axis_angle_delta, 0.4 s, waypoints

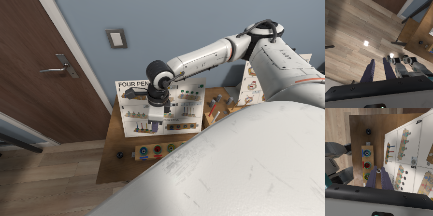R 351 -152 141, 2 10 -99, 80 -60 -4, 16. L 340 410 308, 0 0 -100, 11 -99 0, 30. Base. Head -34 51. Camera 133 -43 568, 52 -36 -77, -56 -83 0

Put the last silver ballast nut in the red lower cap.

right position: -4.5 3.1 -4.9; rotation: 0.09 -0.26 0.96 8.7; gripper: 0.0
left position: 0.0 0.0 0.0
base: 0.0 0.0 0.0
head: 0.1 0.0
